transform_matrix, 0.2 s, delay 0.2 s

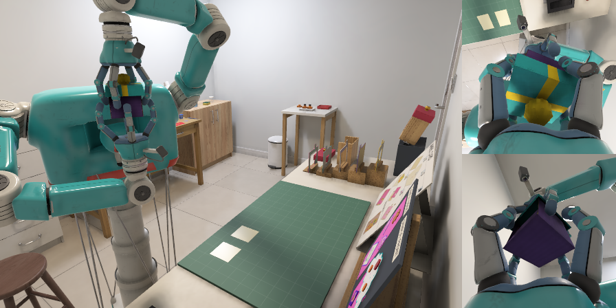R 362 0 482, 0 0 100, -99 15 0, 91, tips 0 -53 123, 52 0 123, 0 52 123, -53 0 123. L 363 1 495, -3 -4 -100, 84 -54 0, 83, tips 0 47 123, 42 0 123, 0 -48 123, -44 0 124. Camera 1042 -125 579, -81 48 -33, 52 85 -4
right matrix: 0.146 -0.989 0.003 0.362 0.989 0.146 0.002 0.000 -0.003 0.002 1.000 0.482; gripper: 0.091; thumb: 0.000 -0.053 0.123; index: 0.052 0.000 0.123; middle: 0.000 0.052 0.123; ring: -0.053 0.000 0.123
left matrix: 0.536 0.843 -0.031 0.363 0.843 -0.537 -0.039 0.001 -0.049 -0.005 -0.999 0.495; gripper: 0.083; thumb: 0.000 0.047 0.123; index: 0.042 0.000 0.123; middle: 0.000 -0.048 0.123; ring: -0.044 0.000 0.124

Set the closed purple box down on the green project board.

right gripper: 0.092; index: 0.053 0.000 0.123; middle: 0.000 0.053 0.123; ring: -0.054 0.000 0.123
left matrix: 0.536 0.843 -0.030 0.363 0.843 -0.537 -0.039 0.002 -0.049 -0.005 -0.999 0.514; gripper: 0.082; thumb: 0.000 0.048 0.123; index: 0.036 0.000 0.123; ring: -0.039 0.000 0.123
